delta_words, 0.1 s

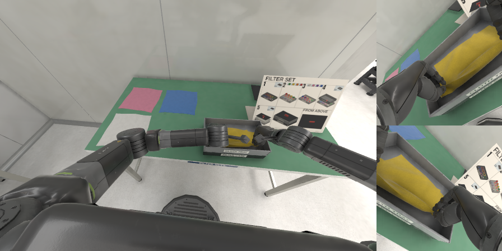R 340 555 326, 0 100 0, 0 0 100, 0, tips 17 35 123, 24 45 124, 5 39 121, -10 43 56, -22 42 51. L 134 555 341, 0 100 2, -18 2 -98, 0, tips 18 -33 123, 25 -46 124, 5 -40 122, -10 -43 56, -22 -42 51. Base. Head 6 52. Camera 630, 0 79 61, 100 0 0

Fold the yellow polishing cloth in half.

R left 1 down 6 near 5 open 1t501523491i495489495m499495497r500500500l500500500 L left 1 down 7 near 5 tipaway 0t500477491i495513494m499506496r500500500l501500500 E501500
